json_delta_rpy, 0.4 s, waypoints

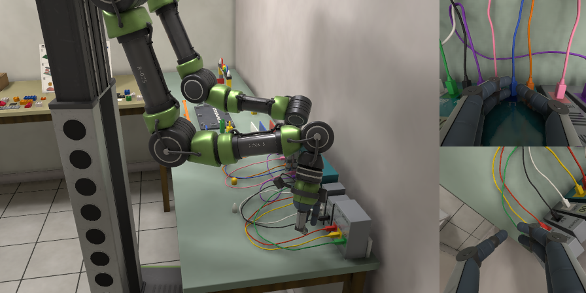R 502 -306 901, 12 21 -97, 48 84 24, 15, tips 0 -17 145, 12 16 146, -12 16 146. L 522 107 840, -1 -7 -100, -8 99 -7, 7, tips 0 14 143, 12 -11 146, -12 -10 147. Base. Camera 306 -1095 1508, -2 90 -44, 100 2 -2

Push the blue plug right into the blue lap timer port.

{"right": {"position": {"x": 1.0, "y": -0.8, "z": -0.5}, "rotation": {"roll": 0.0, "pitch": 0.1, "yaw": 0.3}, "thumb": {"thumb_x": 0.0, "thumb_y": 0.0, "thumb_z": 0.1}, "index": {"index_x": 0.0, "index_y": -0.1, "index_z": 0.1}, "middle": {"middle_x": 0.0, "middle_y": -0.4, "middle_z": 0.2}}, "left": {"position": {"x": -6.0, "y": -0.1, "z": -2.0}, "rotation": {"roll": -0.1, "pitch": 0.5, "yaw": 0.2}, "grip": 0.07, "thumb": {"thumb_x": 0.0, "thumb_y": 2.1, "thumb_z": 0.9}, "index": {"index_x": 0.0, "index_y": -0.1, "index_z": 0.0}, "middle": {"middle_x": 0.0, "middle_y": 0.0, "middle_z": -0.1}}, "base": {"forward": 0.1, "left": -0.1, "turn_left": 0.0}}
